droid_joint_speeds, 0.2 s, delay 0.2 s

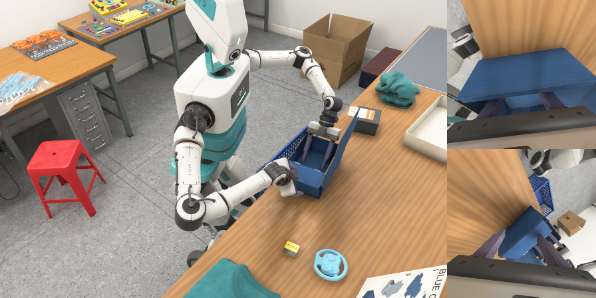R joints 60 67 -74 125 -92 46 27, 402 -112 83, 20 64 -74, -46 73 51, 89. L joints 79 43 -97 96 -72 57 -59, 440 81 19, -11 -52 -85, 98 -20 0, 77. Torso joints 315. Base. Camera 517 -1008 1058, -31 67 -67, 93 37 -6

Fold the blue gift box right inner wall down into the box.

[0.31, -0.59, -0.14, 0.13, -0.72, 0.74, 0.59, 0.31, 0.00, 0.00, 0.00, 0.00, 0.00, 0.00, 0.00, 0.40, 0.001, 0.000, 0.000, 0.00]
